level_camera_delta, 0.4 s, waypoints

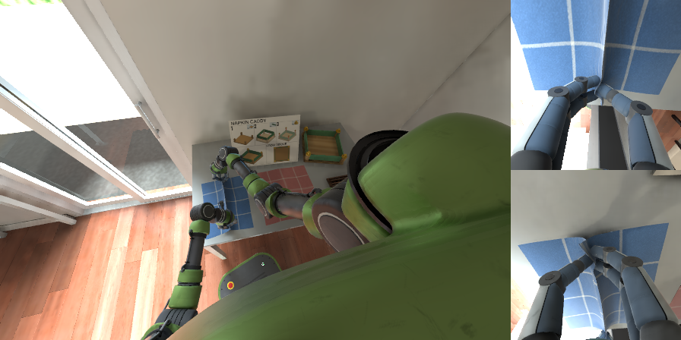R -194 881 502, 2 100 -1, 98 -2 19, 0, tips 0 -11 145, 12 1 146, -12 1 146. L -140 879 234, -2 100 0, 98 2 19, 0, tips 0 10 145, 12 -2 146, -12 -1 145. Base. Camera 1726, 0 84 54, 100 0 0

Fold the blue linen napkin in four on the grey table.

R501486497500500500500t500516493i500487494m500487494 L499488503499500500500t500485493i500512494m500510495 B500500500
